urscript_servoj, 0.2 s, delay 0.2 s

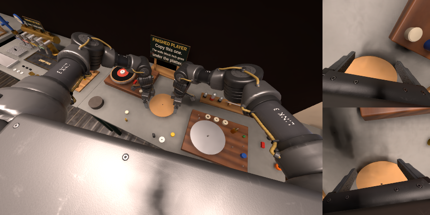R joints 76 -9 -113 56 -64 0 67, 532 19 74, -1 2 -100, -100 -2 1, 110. L joints 79 22 -119 81 -55 -4 61, 530 211 60, -1 -3 -100, 100 2 -1, 110. Torso joints 875. Base. Camera 115 19 753, 47 12 -87, 25 -97 0
servoj([1.3236, -0.1556, -1.9702, 0.9776, -1.1170, 0.0062, 1.1630]) # right
rq_move(0) # right
servoj([1.3829, 0.3816, -2.0728, 1.4085, -0.9626, -0.0662, 1.0638]) # left
rq_move(0) # left
set_torso([0.875])
set_base([0.000, 0.000, 0.0000])

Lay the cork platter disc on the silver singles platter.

servoj([1.2959, -0.1685, -1.9880, 0.9298, -1.0911, 0.0027, 1.1365]) # right
servoj([1.3813, 0.3801, -2.0733, 1.4063, -0.9612, -0.0689, 1.0645]) # left
set_base([0.000, 0.000, 0.0003])
